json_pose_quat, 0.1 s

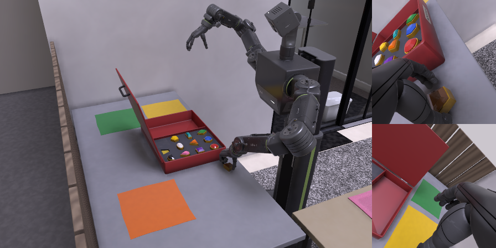R 353 -380 438, 0 0 -100, 100 0 0, 81, tips 13 -10 103, 18 89 104, 3 89 105, -11 90 102, -24 88 86. L 357 121 23, 0 0 -100, -33 94 0, 49, tips 12 -9 105, 20 -70 105, 5 -71 105, -8 -34 55, -18 -33 50. Base. Camera 861 1223 951, -22 -83 -51, -96 27 -2
{"right": {"position": [0.353, -0.380, 0.438], "rotation": [0.001, -0.707, -0.707, 0.000], "gripper": 0.081, "thumb": [0.013, -0.010, 0.103], "index": [0.018, 0.089, 0.104], "middle": [0.003, 0.089, 0.105], "ring": [-0.011, 0.090, 0.102], "little": [-0.024, 0.088, 0.086]}, "left": {"position": [0.357, 0.121, 0.023], "rotation": [0.001, 0.170, -0.986, 0.000], "gripper": 0.049, "thumb": [0.012, -0.009, 0.105], "index": [0.020, -0.070, 0.105], "middle": [0.005, -0.071, 0.105], "ring": [-0.008, -0.034, 0.055], "little": [-0.018, -0.033, 0.050]}, "base": [0.000, 0.000, 0.000]}

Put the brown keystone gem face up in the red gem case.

{"left": {"position": [0.357, 0.121, 0.018], "rotation": [0.000, 0.170, -0.986, 0.000], "middle": [0.005, -0.070, 0.105]}}
